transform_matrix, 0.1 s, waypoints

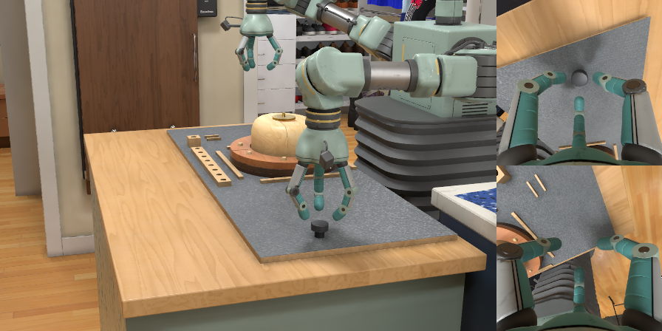R 427 -323 198, 1 1 -100, -86 -51 -1, 59, tips 0 -38 139, 33 19 139, -33 19 139. L 544 484 64, 0 0 -100, 97 23 0, 47, tips 0 32 146, 27 -16 147, -27 -16 147. Base. Camera 975 1565 479, -26 -93 -28, -96 27 0
right matrix: 0.512 -0.859 0.005 0.427 -0.859 -0.512 0.006 -0.323 -0.003 -0.008 -1.000 0.198; gripper: 0.059; thumb: 0.000 -0.038 0.139; index: 0.033 0.019 0.139; middle: -0.033 0.019 0.139
left matrix: -0.227 0.974 -0.002 0.544 0.974 0.227 -0.004 0.484 -0.004 -0.003 -1.000 0.064; gripper: 0.047; thumb: 0.000 0.032 0.146; index: 0.027 -0.016 0.147; middle: -0.027 -0.016 0.147
base: 0.000 0.000 0.000

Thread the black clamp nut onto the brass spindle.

right matrix: 0.512 -0.859 0.004 0.424 -0.859 -0.512 0.003 -0.357 -0.001 -0.005 -1.000 0.201; index: 0.033 0.018 0.139
left matrix: -0.226 0.974 0.001 0.544 0.974 0.226 -0.004 0.484 -0.004 0.000 -1.000 0.064; thumb: 0.000 0.032 0.147; index: 0.028 -0.016 0.147
